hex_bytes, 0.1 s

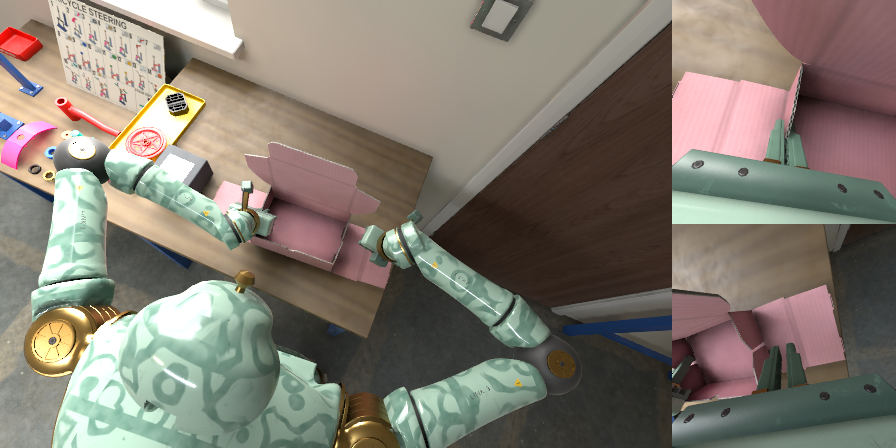R 169 763 244, -13 95 27, 89 23 -40, 9. L -117 836 359, 19 81 55, 94 0 -33, 2. Base. Camera 1641, 9 93 37, 99 -10 0

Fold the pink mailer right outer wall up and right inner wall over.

8548F97AF8C772F8C4F29800800800800800800FF5800800800
